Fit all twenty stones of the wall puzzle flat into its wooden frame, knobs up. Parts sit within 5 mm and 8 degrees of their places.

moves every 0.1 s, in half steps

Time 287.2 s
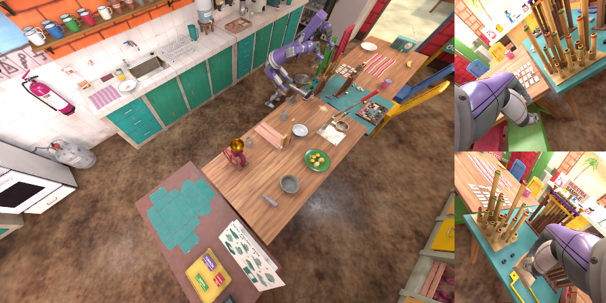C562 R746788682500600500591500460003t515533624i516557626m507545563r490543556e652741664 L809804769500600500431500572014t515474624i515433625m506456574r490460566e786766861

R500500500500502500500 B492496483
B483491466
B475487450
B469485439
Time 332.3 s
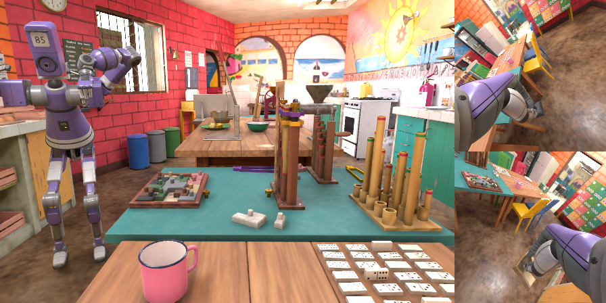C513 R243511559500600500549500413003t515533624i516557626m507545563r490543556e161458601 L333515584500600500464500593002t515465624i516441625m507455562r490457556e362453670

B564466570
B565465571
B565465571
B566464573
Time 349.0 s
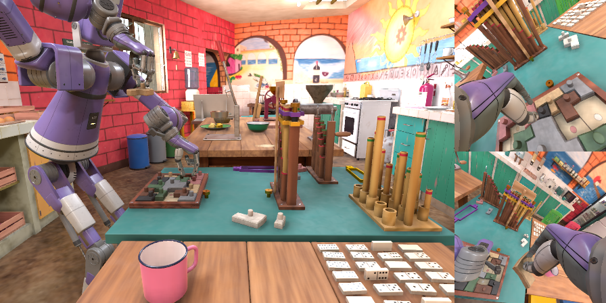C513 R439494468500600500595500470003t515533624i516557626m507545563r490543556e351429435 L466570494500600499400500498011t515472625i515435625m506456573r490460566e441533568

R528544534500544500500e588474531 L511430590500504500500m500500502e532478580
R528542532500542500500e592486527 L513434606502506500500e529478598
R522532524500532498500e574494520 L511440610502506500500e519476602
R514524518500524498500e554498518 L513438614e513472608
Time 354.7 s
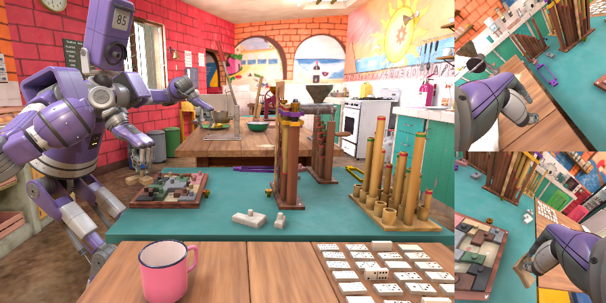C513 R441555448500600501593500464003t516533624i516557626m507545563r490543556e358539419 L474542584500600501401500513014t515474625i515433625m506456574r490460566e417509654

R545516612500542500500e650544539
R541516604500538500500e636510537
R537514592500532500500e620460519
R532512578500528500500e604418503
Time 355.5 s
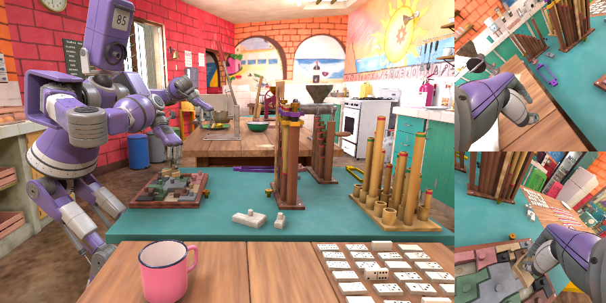C513 R456562487500600500565500424003t516533624i516557626m507545563r490543556e410521433 L474542584500600501401500512014t515474625i515433625m506456574r490460566e416509654

R545518612500544500500e617428623
R543520610500542500500e593446629
R539526600502538500500e569458622
R532532582502530498500e547468608
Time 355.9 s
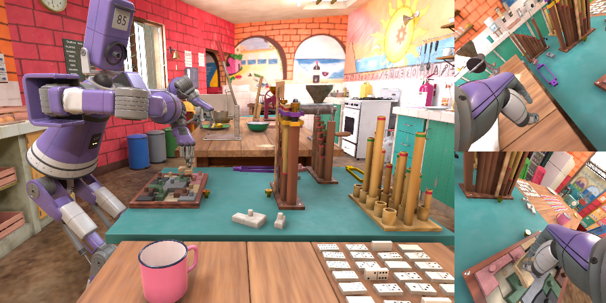C513 R464567507500600499542500409003t516533624i516557626m507545563r490543556e431508460 L474542584500600501401500512014t515474625i515433625m506456574r490460566e417509654

R518538548502518498500e526482570
R508536518e510492532
R502522504e502498508
R500504500500500500500e500498500
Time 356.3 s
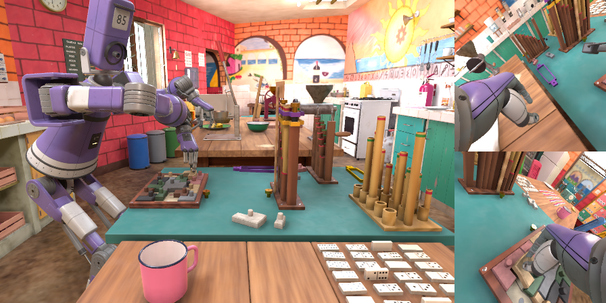C513 R466573514501600500535500406003t516533624i516557626m507545563r490543556e434506470 L474542584500600500401500513014t515474625i515433625m506456574r490460566e416509654

hold
hold
hold
R500500500
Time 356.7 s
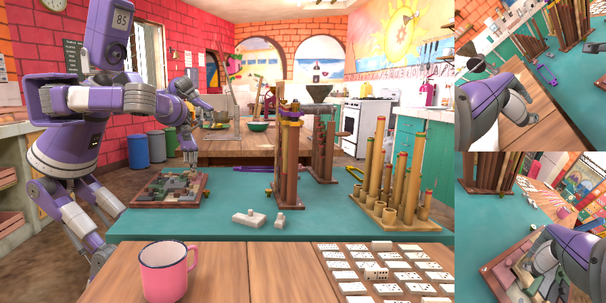C513 R466573514501600500535499406003t516533624i516557626m507545563r490543556e434506470 L474542584500600500401500513014t515474625i515433625m506456574r490460566e416509654

R500502502498500510500e502492508
R502504502494500520500e506484524
R504506502494500518500e506482526
R504510502
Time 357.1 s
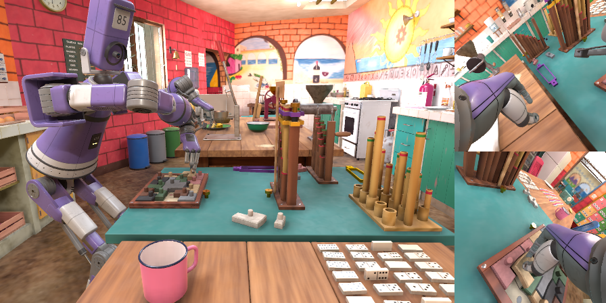C513 R466575514490599496535500406003t516533624i516557626m507545563r490543556e435504474 L474542584500600500401500513014t515474625i515433625m506456574r490460566e416509654

R502510500500500502500
R500512498
R500512500
R500510500
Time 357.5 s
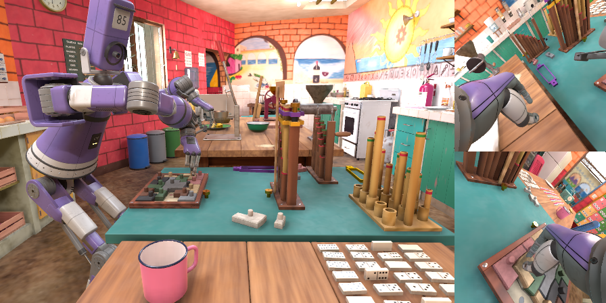C513 R466577514490599496535500406003t516533624i516557626m507545563r490543556e435505474 L474542584500600500401500513014t515474625i515433625m506456574r490460566e416509654

R500510500
R500510500
R500508500
R500504500t501514496
hold
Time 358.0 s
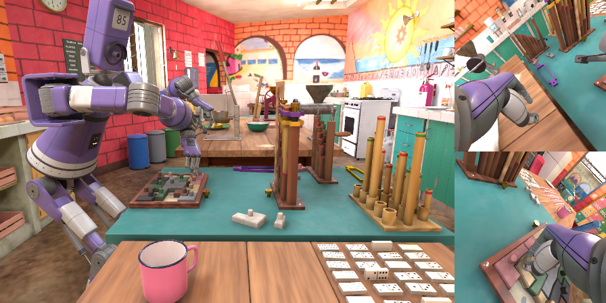C513 R466579514490599496535500406003t516533624i516557626m507545563r490543556e435506475 L474542584500600500401500513014t515474625i515433625m506456574r490460566e416509654

hold
R500500500
hold
hold
R500500500
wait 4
Rt501511497i501491497
Rt500504499i500497499
Rt500499500i500501500
Rt500499500i500501500
Rt500498500i500502500
Rt500498500i500502500
Rt501496500i500504500
Rt500497500m500500501r500500501
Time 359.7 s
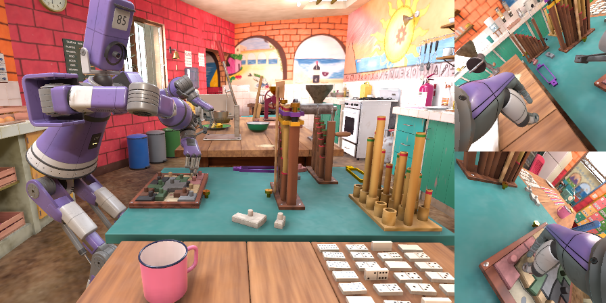C513 R466579514490599496535500406008t515530624i516561626m507545563r490543556e435506475 L474542584500600500401500513014t515474625i515433625m506456574r490460566e416509654

Rt500500499i499503500m500498504r500498505
Rt499502500m500497506r500499505
Rm500500505r500499505
Rm500500504r500499505
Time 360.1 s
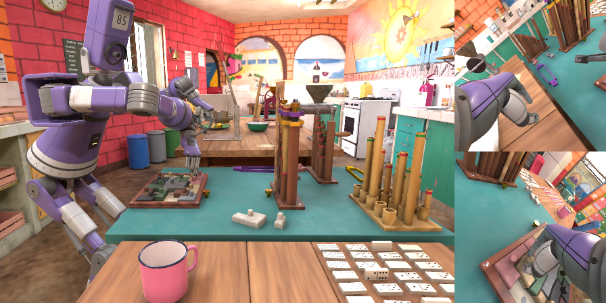C513 R466579514490599496535500406008t515530624i515564626m507543568r490541561e435506475 L474542584500600500401500513014t515474625i515433625m506456574r490460566e416509654

Rr500499505
Rm500500502
Rm499500502
R500498500
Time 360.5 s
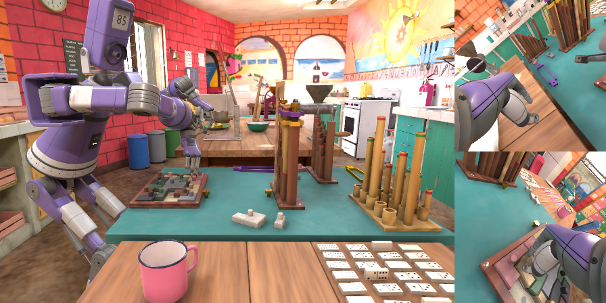C513 R466579514490599496535500406008t515530624i515564626m507543570r490540566e435506475 L474542584500600500401500513014t515474625i515433625m506456574r490460566e416509654

R502482496m500500502
R504464490500498500500t500499500i500501500m500500502
R522458460500490498500t500496500i500504500m500500502
R542464424500482498500m500500502
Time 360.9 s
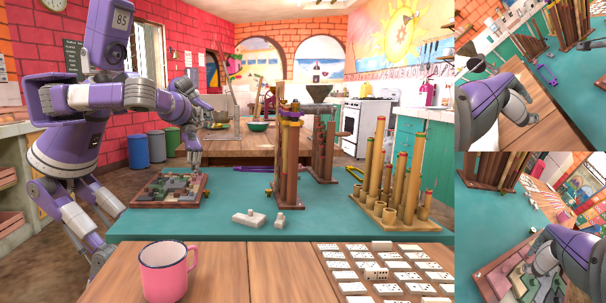C513 R470572508491599496539500408011t515528624i515566626m506543573r490540566e434502471 L474542584500600500401500513014t515474625i515433625m506456574r490460566e416509654

R557480400502476498500e472468426
R563492392502474496500
R567498390502472494500
R567500386502472496500
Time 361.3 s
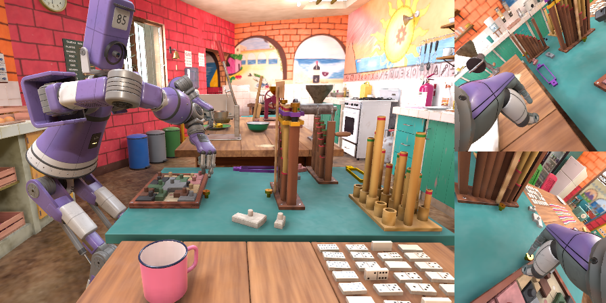C513 R482570489493600496554500416014t515526625i515567626m506543574r490540566e428498455 L474542584500600500401500513014t515474625i515433625m506456574r490460566e416509654

R565500388502472496500e464498440
R565500388502472494500e464500446
R565500390504474494500e468508454
R567500386504472496500e472514462
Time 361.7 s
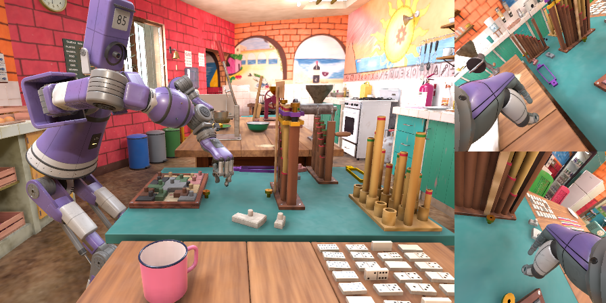C513 R498570463497600497571500430014t515526625i515568626m506543574r490540566e421498443 L474542584500600500401500513014t515474625i515433625m506456574r490460566e416509654

R565502386504472496500e482516474
R567500388502472494500
R561506396502474496500
R555506410502478496500
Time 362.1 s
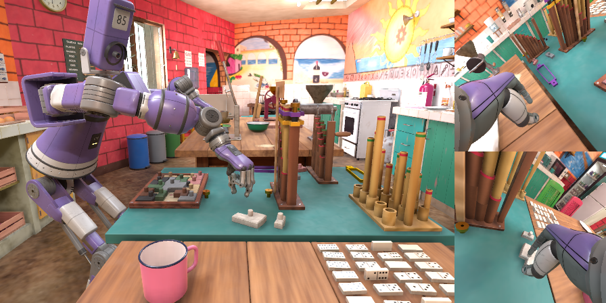C513 R512570440499600499584500446014t515526625i515568626m506543574r490540566e419503440 L474542584500600500401500513014t515474625i515433625m506456574r490460566e416509654

R540514432502484496500
R526520458502490496500
R514516480
hold
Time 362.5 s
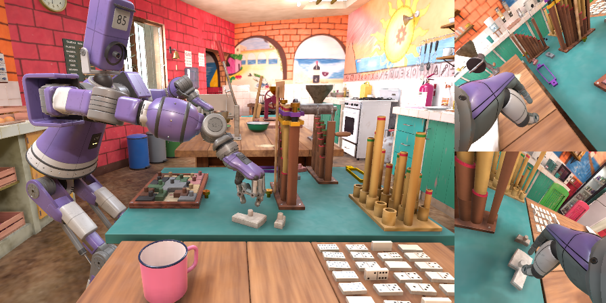C513 R517573432500600500587500451014t515526625i515568626m506543574r490540566e421509443 L474542584500600500401500513014t515474625i515433625m506456574r490460566e416509654

R500502500500500500500
hold
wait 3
R502510502
R502520502
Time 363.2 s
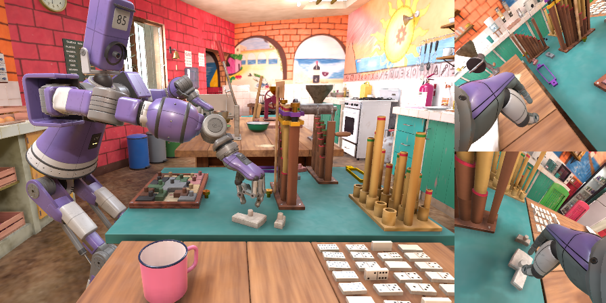C513 R517574432500600500587500451014t515526625i515568626m506543574r490540566e421510443 L474542584500600500401500513014t515474625i515433625m506456574r490460566e416509654

R502526502
R500526500
R500524500
R500516500
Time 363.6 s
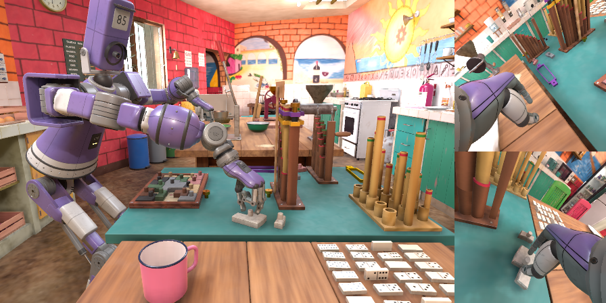C513 R517580432500600500587500451014t515526625i515568626m506543574r490540566e422513444 L474542584500600500401500513014t515474625i515433625m506456574r490460566e416509654

R500510500
hold
hold
Rt500504500i500495500
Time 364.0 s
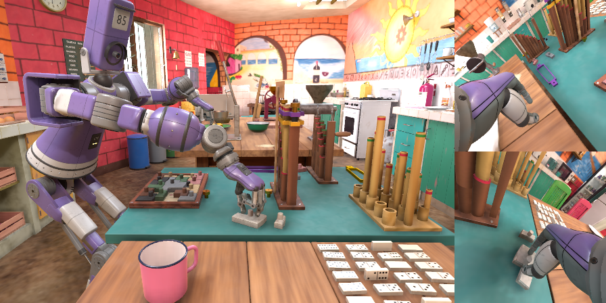C513 R517581432500600500587500451014t515526624i515567626m506543574r490540566e422514444 L474542584500600500401500513014t515474625i515433625m506456574r490460566e416509654

Rt500507500i500493500
hold
Rt500505500i500493500
Rt500505500i501493500
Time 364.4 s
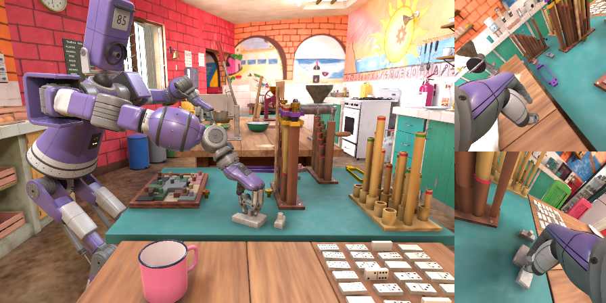C513 R517581432500600500587500451004t515533625i515560626m506543574r490540566e422514444 L474542584500600500401500513014t515474625i515433625m506456574r490460566e416509654

Rt500505500i501493500
Rt501504499i501494498
Rt501509497i502489496m500500497r500500497
Rt502514495i503486494
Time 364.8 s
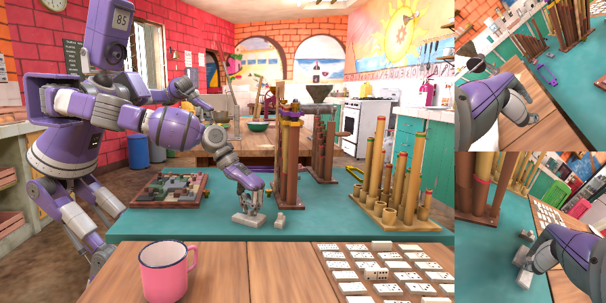C513 R517581432500600500587500451002t515533625i516558626m506543573r490540565e422514444 L474542584500600500401500513014t515474625i515433625m506456574r490460566e416509654

Ri502487495m500500497r500500497
Rt501516495i502485495m500500497r500500497
Rm500500497r500500497
Rt501514496m500500497
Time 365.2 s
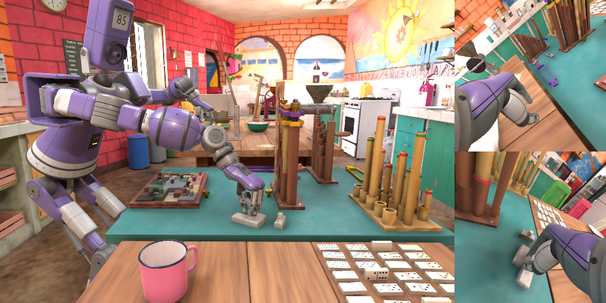C513 R517581432500600500587500451002t515534625i516558626m507543569r490540561e422514444 L474542584500600500401500513014t515474625i515433625m506456574r490460566e416509654

R500496500m500500497r500500497
R500476500
R496452502500498500500t502515495m500500497r500501497e494464486
R476430514500494500500
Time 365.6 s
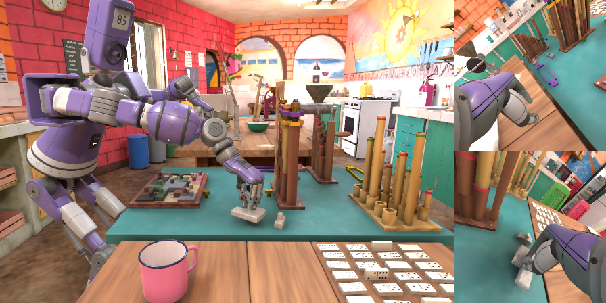C513 R516575433500600500588500452002t515534625i516558626m507544566r490541558e421510443 L474542584500600500401500513014t515474625i515433625m506456574r490460566e416509654

R448428530500488500500m500500497r500501498
R416450543500480500500
R396478553500474500500
R386494561502472500500m500501499r500501499e408480433
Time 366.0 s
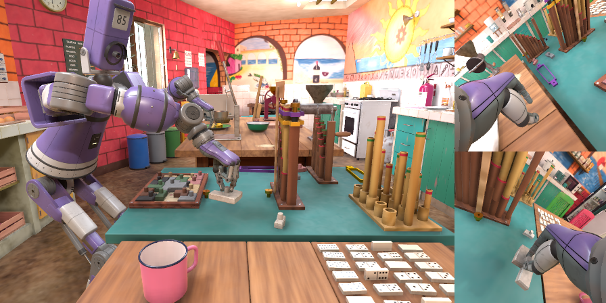C513 R498566442501600499594499466002t515534625i516558626m507544564r490542556e407500428 L474542584500600500401500513014t515474625i515433625m506456574r490460566e416509654

R386498563502472500500e416484447
R386498563502472502500e418492456
R384500563502472502500e424500464
R384498563500470502500e422502468
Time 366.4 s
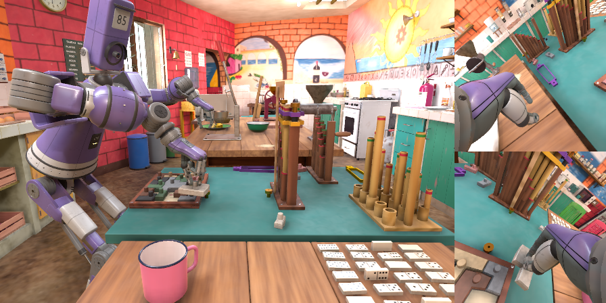C513 R473566455501600500599499485002t515534625i516558626m507545563r490543556e389499418 L474542584500600500401500513014t515474625i515433625m506456574r490460566e416509654

R386500561500472502500e426506474
R396508555502474502500e434512480
R414518545502478502500e450514488
R446530530500486502500
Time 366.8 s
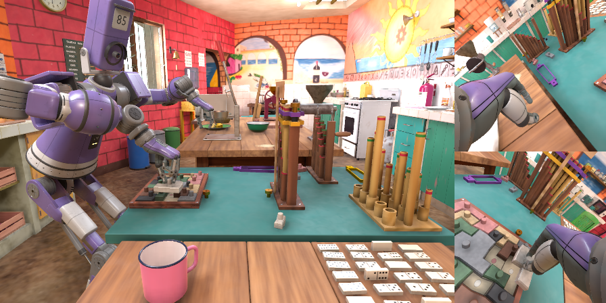C513 R453569465501600500600499502002t515534625i516558626m507545563r490543556e376501413 L474542584500600500401500513014t515474625i515433625m506456574r490460566e416509654

R476534514
R494524504
R500508502502498500500
hold
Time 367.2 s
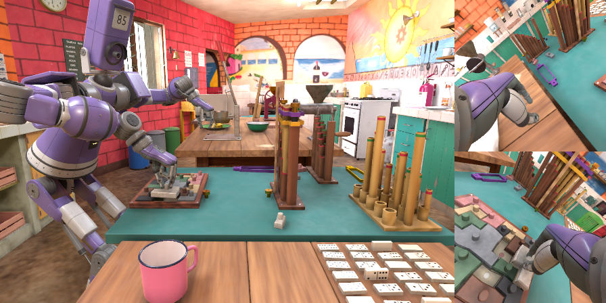C513 R451573466501600501600499504002t515534625i516558626m507545563r490543556e375503413 L474542584500600500401500513014t515474625i515433625m506456574r490460566e416509654

hold
R500500500498500500500
R500502500494498496500
R498504502492496492500
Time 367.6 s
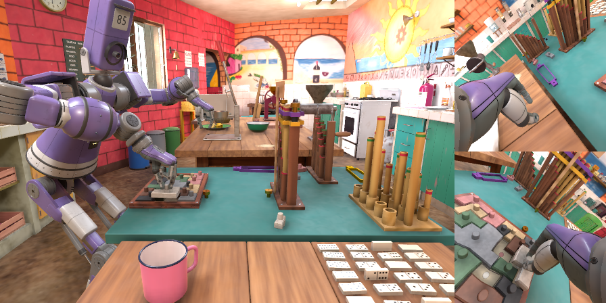C513 R451574466503600498600497505002t515534625i516558626m507545563r490543556e375504413 L474542584500600500401500513014t515474625i515433625m506456574r490460566e416509654

R498506502
R500508500
R500510500500500498500
R500510500
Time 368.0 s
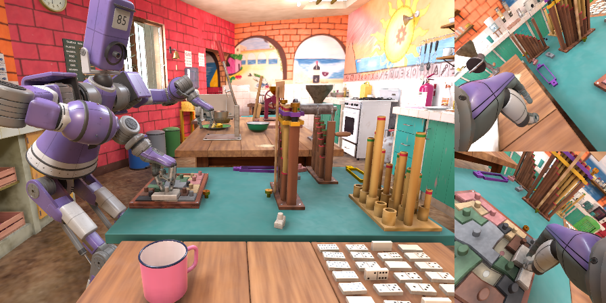C513 R451576466505600497600495506002t515534625i516558626m507545563r490543556e375505413 L474542584500600500401500513014t515474625i515433625m506456574r490460566e416509654

R500510500
R500510500
R500510500
R500510500
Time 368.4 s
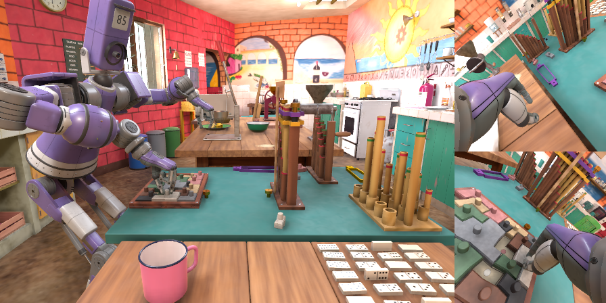C513 R451578466505600497600495506002t515534625i516558626m507545563r490543556e376506413 L474542584500600500401500513014t515474625i515433625m506456574r490460566e416509654

R500510500
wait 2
R498502500t502511497i502488496
Rt501504499i501496499
Rt500499500i500501500
Rt500499500i500501500
Rt500498500i500501500
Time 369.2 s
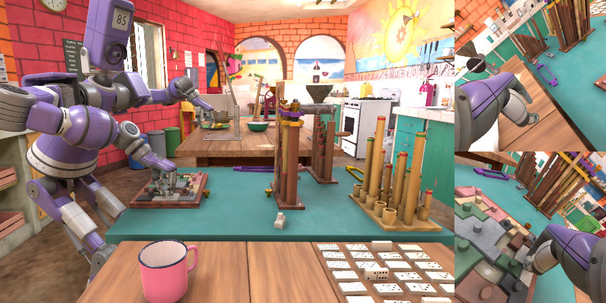C513 R451579466505600497600495506005t515533625i516560627m507545563r490543556e376507413 L474542584500600500401500513014t515474625i515433625m506456574r490460566e416509654

R500502500t500497500i500502500
Rt500494500i499506499m500500502r500499502
Rt500494500m500499505r500499505
Rt500494500i499503499m500499504r500498507
Rt500495500m500499507r500498506
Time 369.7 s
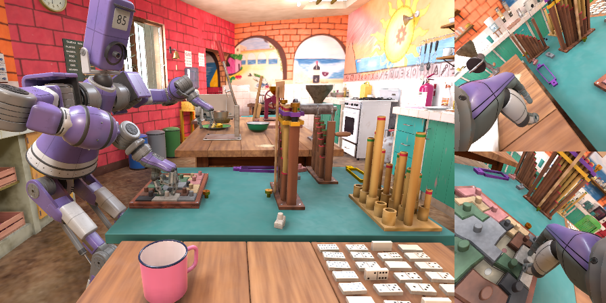C513 R451579466505600497600495506011t515529624i515565626m507544567r490541560e376507413 L474542584500600500401500513014t515474625i515433625m506456574r490460566e416509654

Ri500499500r500499505
Ri500499500m499500505
Rr500500502
Rm500500502
Rr500500501
R500498500t501499501
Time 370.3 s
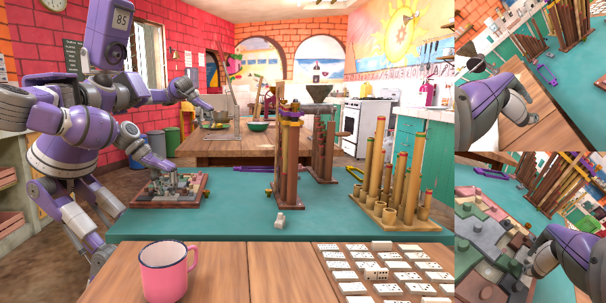C513 R451579466505600497600495506012t515527624i515565626m507543573r490540565e376507413 L474542584500600500401500513014t515474625i515433625m506456574r490460566e416509654

R502480498
R506460492500504500500t501497501i500503500e496478500
R524450472500518500500t499500500e504472502
R544454450500534502500t500501500
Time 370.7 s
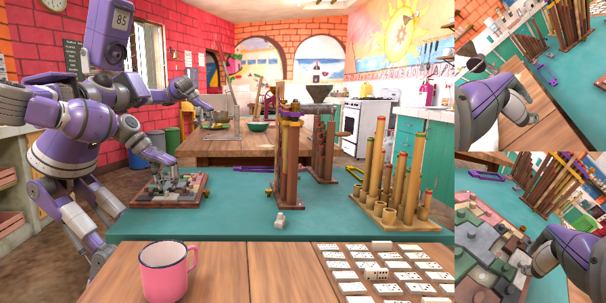C513 R453573464505600497600495501015t516524625i515566626m507543574r490540566e375504413 L474542584500600500401500513014t515474625i515433625m506456574r490460566e416509654

R560466434502544502500
R566480428502548502500
R568486424502552502500
R568486422502552502500e550486516
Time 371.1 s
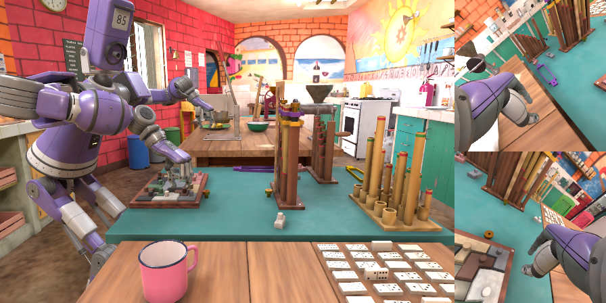C513 R467567449502600497594497467014t515526625i515567626m507543574r490540566e383501415 L474542584500600500401500513014t515474625i515433625m506456574r490460566e416509654

R568486422502552500500e554486520
R564486424500550500500e554490522
R558490432500546500500e552494524
R552490442500538500500
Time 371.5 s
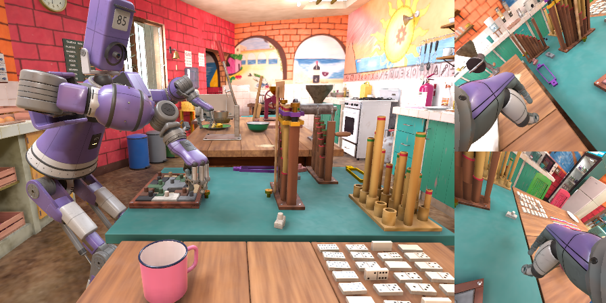C513 R479565435500600499578499438014t515526625i515567626m507543574r490540566e394499420 L474542584500600500401500513014t515474625i515433625m506456574r490460566e416509654

R538492458500528500500
R524496470500520498500
R514496484500512498500
hold
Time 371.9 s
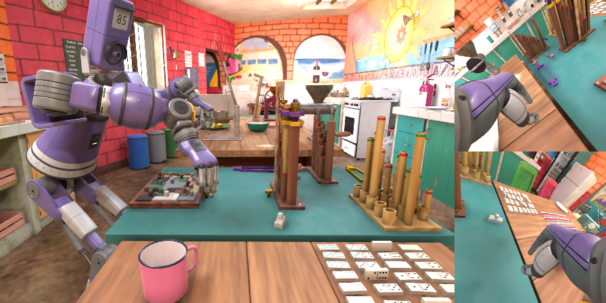C513 R487563427500600500564499423014t515526625i515567626m507543574r490540566e400499423 L474542584500600500401500513014t515474625i515433625m506456574r490460566e416509654

hold
hold
B501498502
B505493508
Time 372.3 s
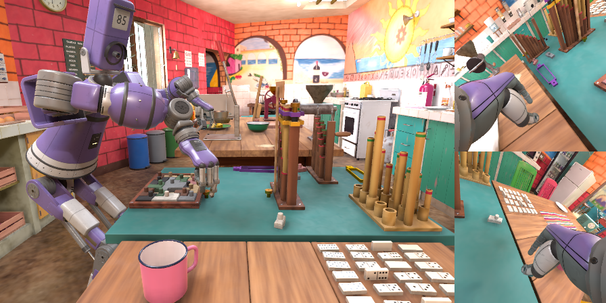C513 R487563427500600499564499423014t515526625i515567626m507543574r490540566e400499423 L474542584500600500401500512014t515474625i515433625m506456574r490460566e416509654

B511487516
B517480524
L502500496500500500500 B521474530
B524470534
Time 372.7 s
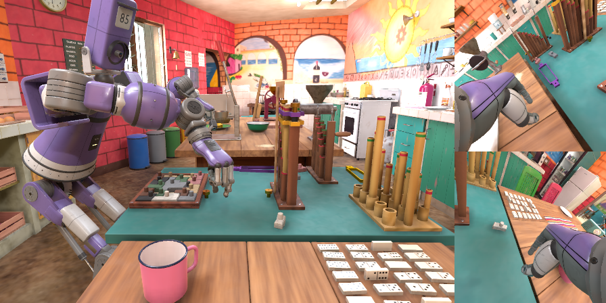C513 R498563427501600499569499428014t515526625i515567626m507543574r490540566e412499418 L475542583500600500400500506014t515474625i515433625m506456574r490460566e413509649

B527467538
B527467539
L502502500 B527468538
B525470535
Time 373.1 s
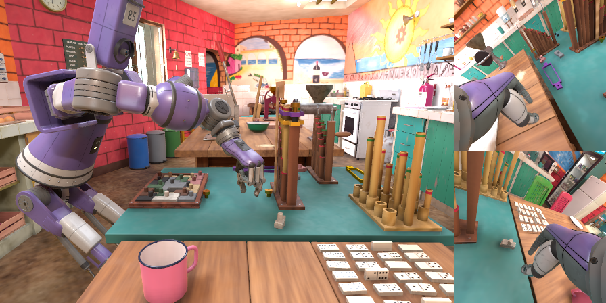C513 R518563427501600499577499436014t515526625i515567626m507543574r490540566e433499409 L477542580500600500400500495014t515474625i515433625m506456574r490460566e408509638

B521474530
B516479525
B510487516
R498498502 B505494508
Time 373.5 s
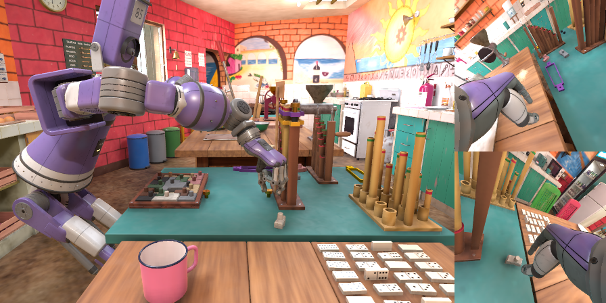C513 R530564429500600500581499442014t515526625i515567626m507543574r490540566e447499404 L479542578500600500401500488014t515474625i515433625m506456574r490460566e405509631

hold
hold
hold
hold
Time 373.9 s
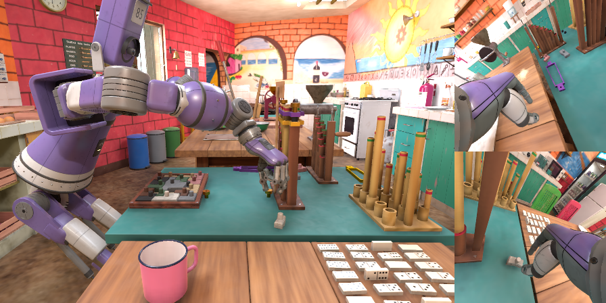C513 R531563430501600499582499442014t515526625i515567626m507543574r490540566e448499404 L478542579500600500401500487014t515474625i515433625m506456574r490460566e405509631

hold
R514520494500510500500
R526538486500520500500
R526548486502522502500
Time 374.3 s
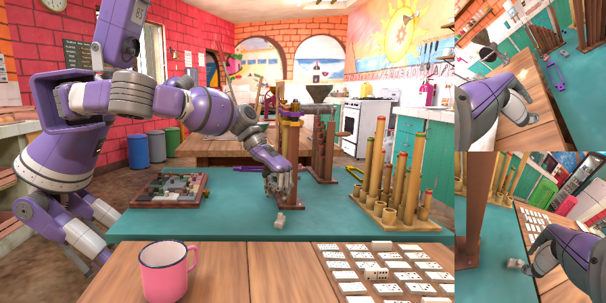C513 R534567428500600499577499437014t515526625i515567626m507543574r490540566e451501407 L478542578500600500401500487014t515474625i515433625m506456574r490460566e405509631

R520544490502516500500
R510528494500510500500
R504508498
hold
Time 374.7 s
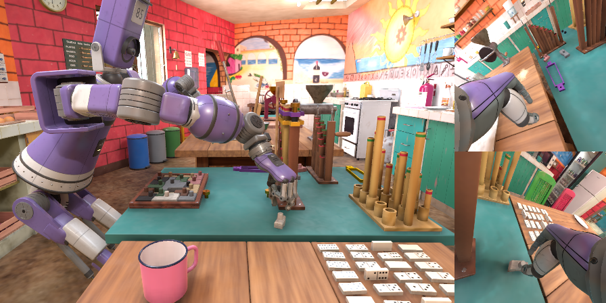C513 R537573427500600500572500430014t515526625i515567626m507543574r490540566e454505410 L478542578500600500401500487014t515474625i515433625m506456574r490460566e405509631

hold
R500510500
R500520500
R500526502
R500526500
